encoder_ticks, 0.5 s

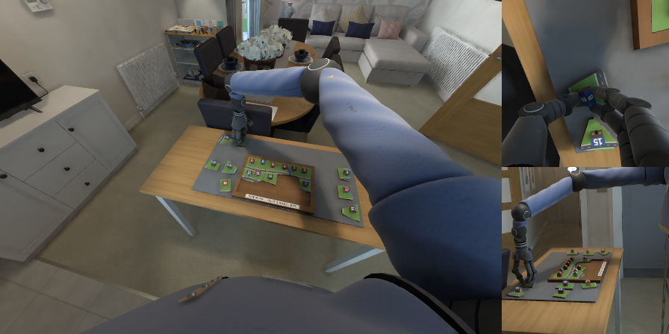R joints 90 2 -114 53 -71 13 -5, 951 46 44, 0 -1 -100, -85 52 0, 16, tips 0 -19 176, 15 21 178, -15 17 178. Torso joints 764. Base. Camera 136 -4 754, 63 -1 -77, -2 -100 0
3072,2070,752,2654,1246,2201,1993,16,0,-19,176,15,21,178,-15,17,178,764,0,0,2048

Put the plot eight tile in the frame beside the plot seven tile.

3092,2081,764,2679,1229,2203,2000,0,0,-15,175,15,15,176,-15,15,177,764,0,0,2048
